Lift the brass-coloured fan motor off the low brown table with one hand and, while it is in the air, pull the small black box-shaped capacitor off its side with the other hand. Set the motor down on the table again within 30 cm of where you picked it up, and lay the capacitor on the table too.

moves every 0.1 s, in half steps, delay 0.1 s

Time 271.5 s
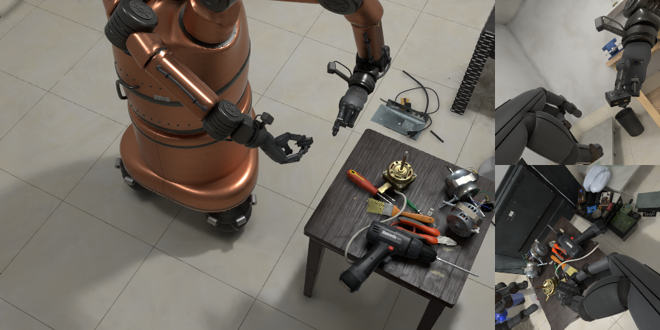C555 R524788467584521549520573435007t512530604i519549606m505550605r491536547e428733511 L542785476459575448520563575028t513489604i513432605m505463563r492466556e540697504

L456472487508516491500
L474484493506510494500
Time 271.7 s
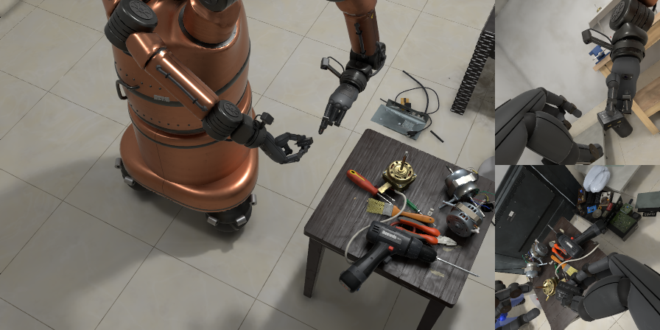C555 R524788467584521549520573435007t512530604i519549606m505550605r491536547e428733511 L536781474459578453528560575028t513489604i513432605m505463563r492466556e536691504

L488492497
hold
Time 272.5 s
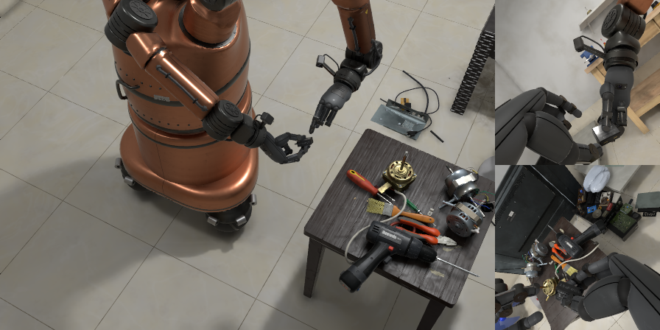C555 R524788467584521549520573435007t512530604i519549606m505550605r491536547e428733511 L533781473459580456531557576024t513486604i513435605m505463562r492466555e535690503

L487526487503496499500t500501500i500499500
L487526487m500500501r500500501
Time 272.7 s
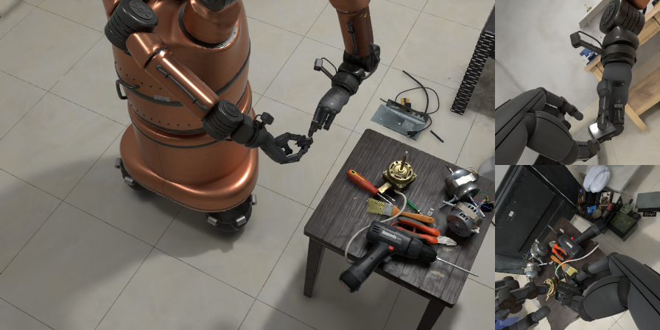C555 R524788467584522549520573435007t512530604i519549606m505550605r491536547e428733511 L531784472460581456530557577021t513484604i513437605m505463562r492466555e535692502

Rm499476484 L488522488t500497500i500505500
L493514493i500505500
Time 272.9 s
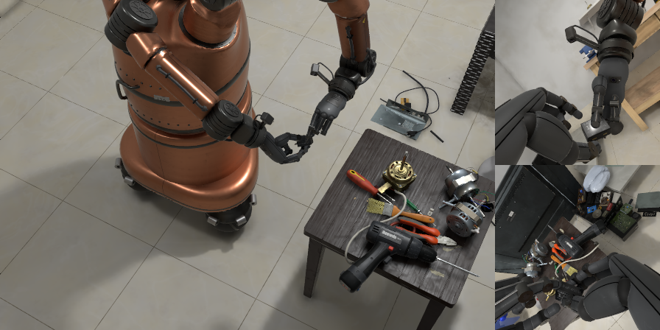C555 R524788467584522549520573435007t512530604i519549606m505550605r491536547e428733511 L530787470460580456530557577023t513485604i513436605m505463562r492466555e535694501

L496508495i500505500
L497504498t500496500i500505500
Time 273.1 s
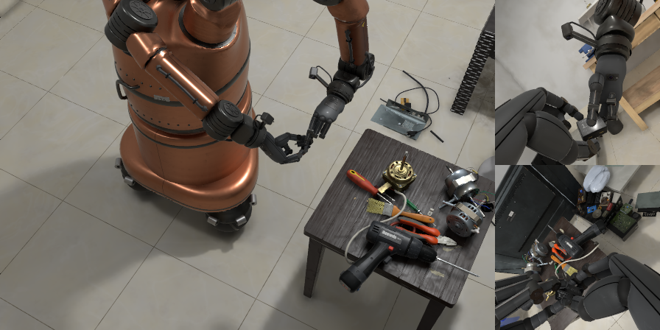C555 R524788467584521549520573435007t512530604i519549606m505550605r491536547e428733511 L530788470460581456530557577017t513482604i513440605m505463562r492466555e535694500

Lt500496500
Li500505500
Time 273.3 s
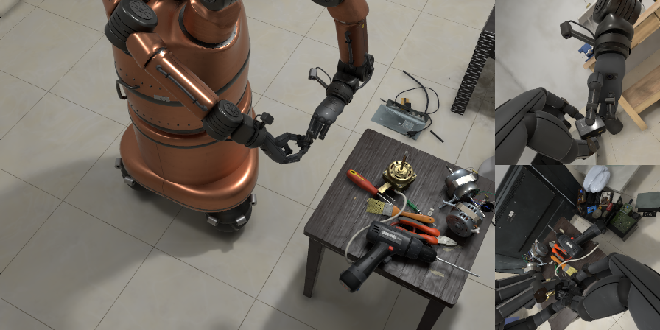C555 R524788467584522549520573435007t512530604i519549606m505550605r491536547e428733511 L529788470460581456530557577014t513480604i513442605m505463562r492466555e535695500

Lt500497500i499500500
Lt500497500
Lt500496500i500499500
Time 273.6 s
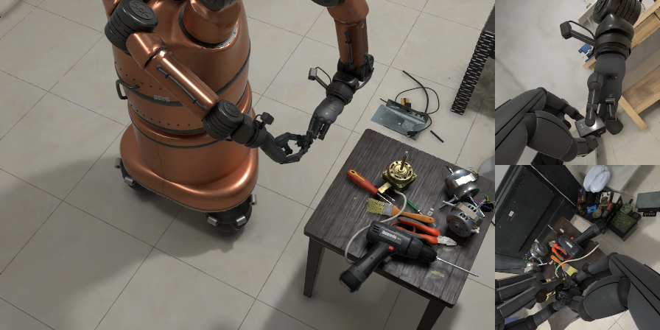C555 R524788467584521549520573435007t512530604i519549606m505550605r491536547e428733511 L529788470460581456530557577011t513477604i513442606m505463562r492466555e535694500

Lt500498499i501505499
Lt501491498i502513497m500500498r500500498
Rt505533482i496478489m499482489 Lt502484495i503519494m500500497
Rt501513496i499492497m500493497 Lt502482494i503520493r500500497
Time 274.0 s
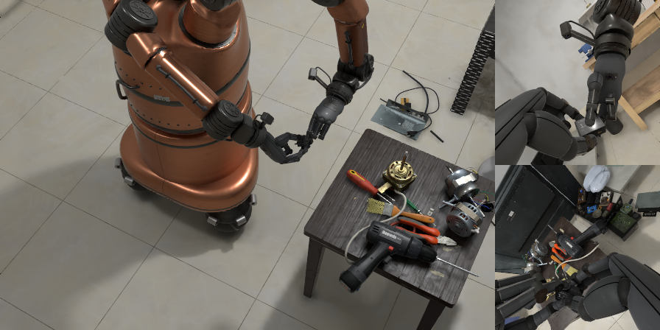C555 R525788467584521549520573435007t511529604i520549605m505550605r491536547e428733511 L529788470460581456530557577010t513476604i513445605m505463561r492466554e535694500

Rt500499500i500501500m500501500 Lt502481494m500500497
Rt500497500i500504500m500503500 Lr500500498
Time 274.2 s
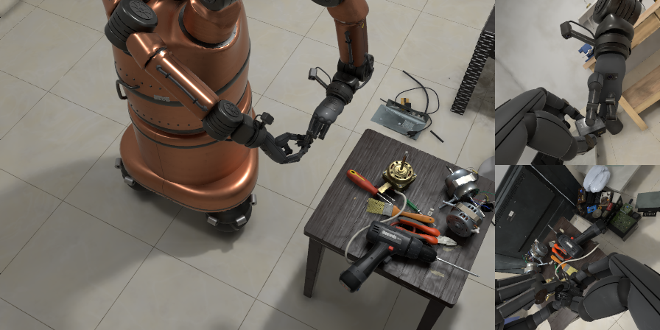C555 R524788467584521549520573435010t511528605i520550606m505550605r491536547e428733511 L529788470460581456530557577009t513476604i514445605m505463559r492466553e535694500

Rt500496499i500505500m499505500 Lm500500497r500500498
Rt501491499i500510499m500510499r500499504 Lr500500498
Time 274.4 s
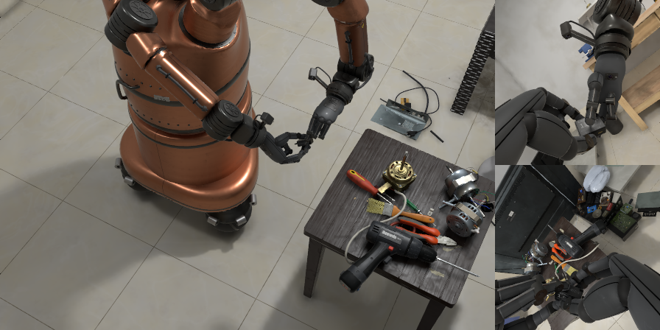C555 R524788467584521549520573435014t511526604i520553606m505553605r491536547e428733511 L529788470460581456530557577009t513476604i513445605m505463558r492466551e535694500

Rt501492500i499507500m500507500
Rt501496501i500504500m500503500r500499504 Lm500500498r500500498
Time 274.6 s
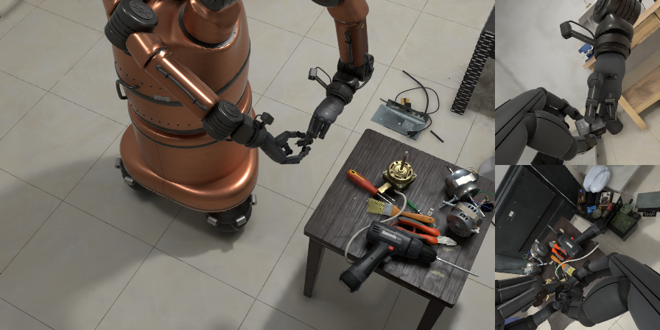C555 R524788467584521549520573435026t512520604i520559605m505559605r492535550e428733511 L529788470460581456530557577009t513476604i513445605m505463556r492466550e535694500

Rr500499505
Rm500499500
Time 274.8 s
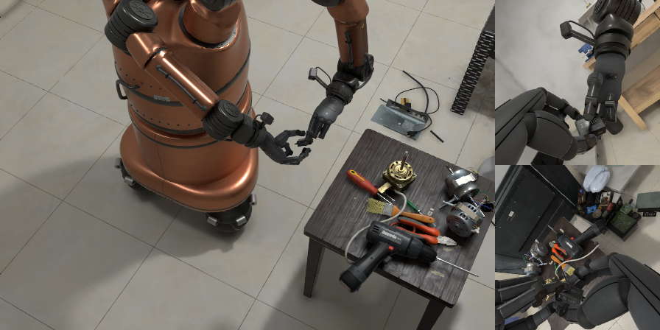C555 R524788467584521549520573435028t512519605i520559605m505559605r492534552e428733511 L529788470460581456530557577009t513476604i513445605m505463555r492466549e535694500

Lm500500498r500499498
Rr500500502
Rt500495500i500505500m500506500r500500501
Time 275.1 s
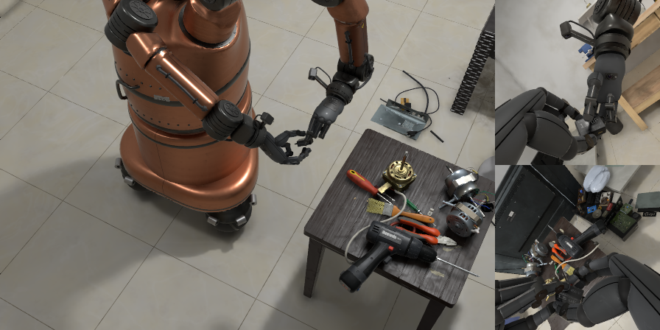C555 R524788467584521549520573435027t512520605i520559605m505559605r492534555e428733511 L529788470460581456530557577009t513476604i513445605m505463554r492465548e535694500

R495498497t500483500i500517500m500518500
R488496493t500472499i500527500m500528500 Lt503481493m500499499r500499499
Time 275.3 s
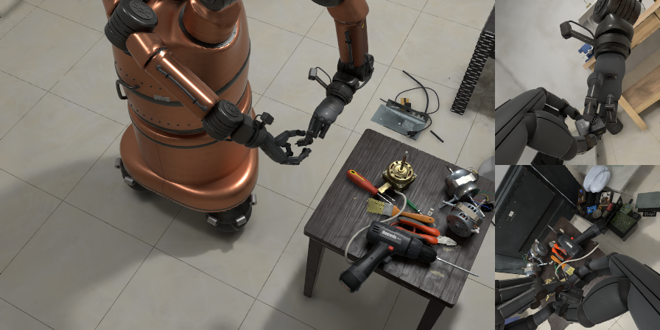C555 R524788467584521549520573435039t512514605i520565606m505566605r492534555e428733511 L529788470460581456530557577009t513476604i513445605m505463553r492465547e535694500

R472492488t500475498m500524500 L503502507502496501500
R457490485i500513498 L508506514502492504500
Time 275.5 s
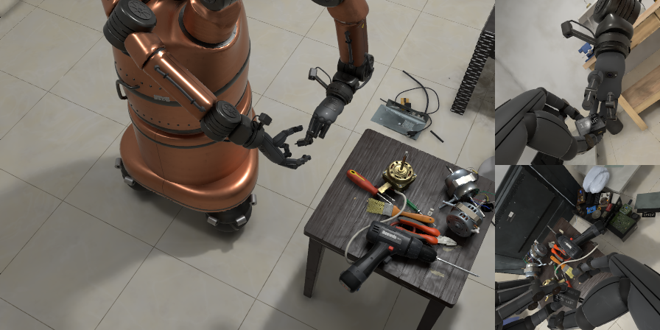C555 R522787465584522549520573435077t512495605i520585606m505585606r492534555e426732510 L530788470460581456529556578009t513476604i513445605m505462553r492464547e536695500

R440488484 L514514527503484507500
R427486485 L521522539504478509500
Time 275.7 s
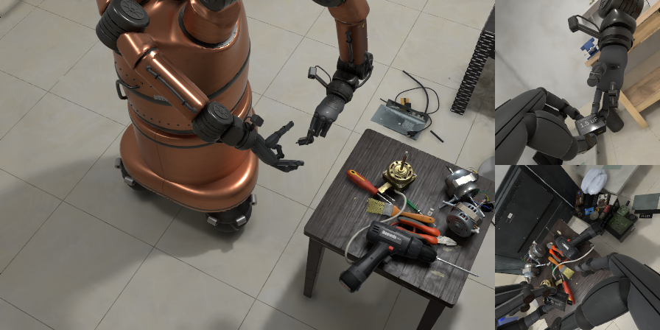C555 R515786463584522549519573435081t512490603i520588605m505589605r492534555e420730509 L531790473461580455523556579009t514476604i513445605m505462552r492464547e537696501

R416486488 L526530549506472513500
R408484493 L529534556507468516500
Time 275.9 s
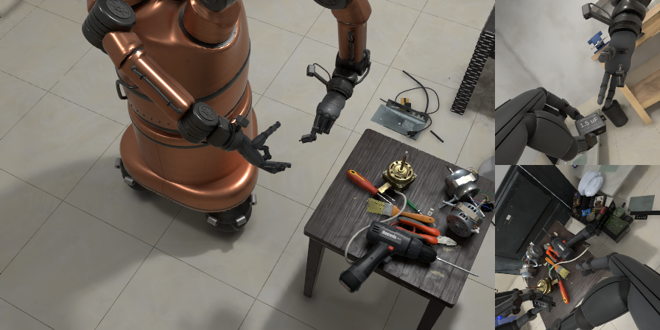C555 R506784462584522549519573435081t512489603i520589604m505589605r492534555e412727507 L534793478462579453512555582009t514476604i513445605m505462552r492464546e541700503

R404484495 L531536557507466516500
R408486497 L532538555508466514500
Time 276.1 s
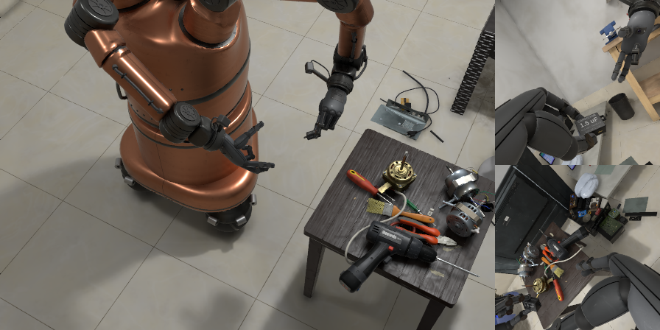C555 R496783462584522549519573435081t512489603i520589604m505589605r492534555e403724507 L537797484463578450498554584009t514476604i513445605m505462552r492464546e544705505

R419488497e426492506 L534540552507466516500
R434490497e439498507 L535542550507468516500
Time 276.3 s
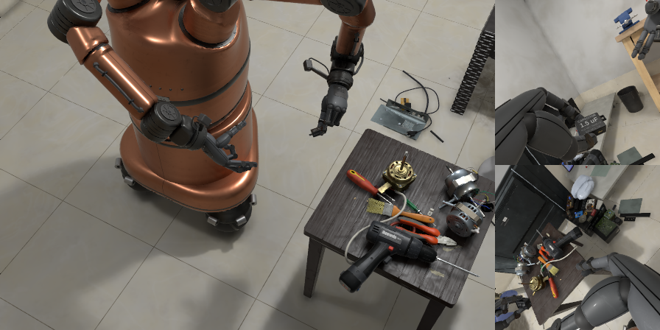C555 R487782462584522549519573434081t512489603i520589604m505589605r492534555e395723508 L541801489465577447484551585009t514476604i513445605m505462552r492464546e548710508

R454492498e464494506 L536542548507468516500
R474494500e481492505 L536544548507466516500
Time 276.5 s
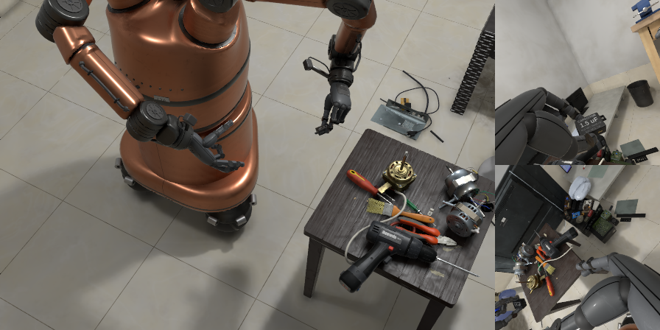C555 R482781461584522549519573435081t512489603i520589604m505589605r492534555e391722508 L545805494467577445471547583009t514476604i513445605m505462552r492464546e551715512

R488498500e492498502 L537546546508466517500
Re497502501 L539548543508466517500
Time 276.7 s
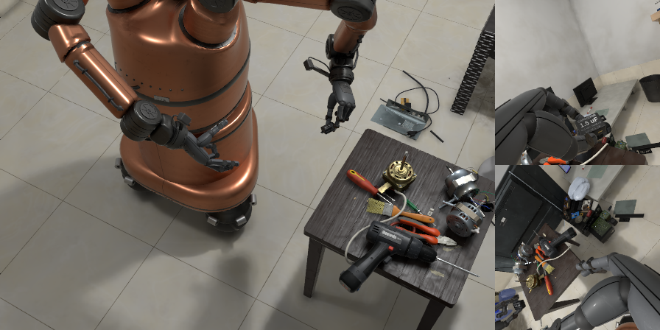C555 R480781461584522549519573435081t512489603i520589604m505589605r492534555e389722509 L549811499469576443458543580009t514476604i513445605m505462552r492464546e553720515

L541550540508466514500
L542550538507468516500
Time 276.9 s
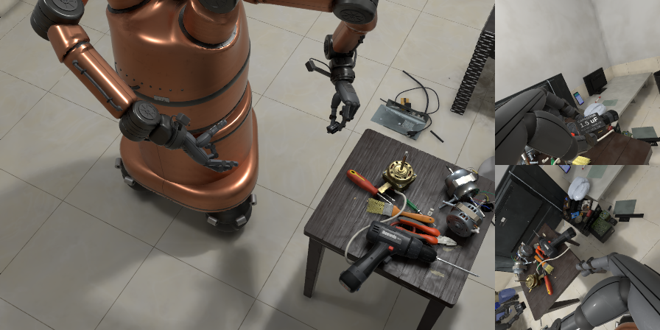C555 R480781461584522549519573435081t512489603i520589604m505589605r492534555e389722509 L553816504472576441446538575009t514476604i513445605m505462552r492464546e555724519

L543552536508468517500
L544556535508466517500
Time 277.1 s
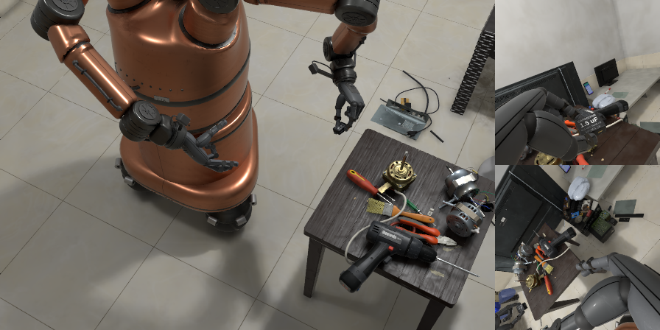C555 R480781461584522549519573435081t512489603i520589604m505589605r492534555e389722509 L558822508474576440435532569009t514476604i513445605m505462552r492464546e557729522

L547556531507466516500
L548558529507466516500
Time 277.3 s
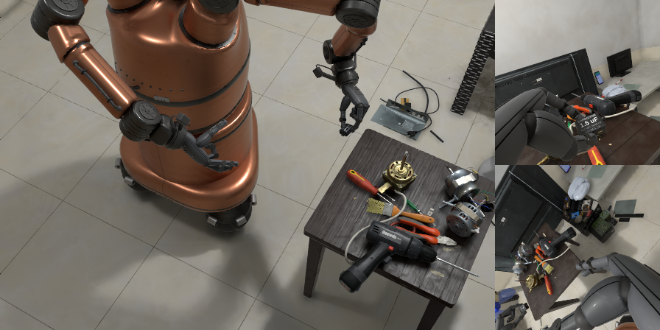C555 R480781461584522549519573435081t512489603i520589604m505589605r492534555e389722509 L563828511477576439425526560009t514476604i513445605m505462552r492464546e558733525

L550562526508468517500
L550564522508468517500
